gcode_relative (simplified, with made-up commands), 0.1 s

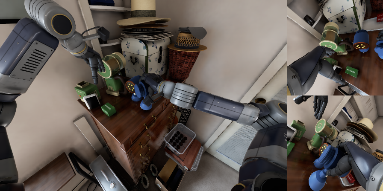R 533 -77 165, 55 24 -80, 73 32 60, 80, tips 16 0 125, 21 95 126, 4 95 126, -12 96 122, -28 93 108. L 543 134 250, 1 0 -100, -100 -1 -1, 96, tips 15 12 123, 21 -106 124, 4 -106 125, -13 -107 122, -28 -104 102. Camera 122 -38 448, 78 -6 -62, -9 -100 -2

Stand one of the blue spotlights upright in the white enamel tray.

T1 G91 G1 X8.8 Y-4.6 Z2.7 A0.2 B-0.1 C-0.6 S65.1
